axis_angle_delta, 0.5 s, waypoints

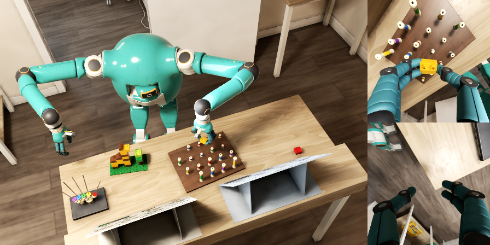R 431 -369 914, 1 -1 -100, 99 -15 1, 52, tips 0 -35 145, 12 34 146, -12 34 146. L 433 297 928, 1 1 -100, -47 -88 -1, 25, tips 0 21 144, 12 -22 145, -12 -22 145. Base. Camera 1427 280 2362, -61 -4 -79, 1 100 -6

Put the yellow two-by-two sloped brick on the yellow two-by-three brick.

right position: 0.0 0.0 0.0; rotation: 0.99 0.00 -0.11 0.1; gripper: 5.2; thumb: 0.0 -0.1 0.0; index: 0.0 0.0 0.0; middle: 0.0 0.0 0.0
left position: 1.1 -20.0 3.0; rotation: -0.01 -0.01 -1.00 30.6; gripper: 1.0; thumb: 0.0 -2.7 -1.3; index: 0.0 2.3 -0.9; middle: 0.0 2.3 -0.9
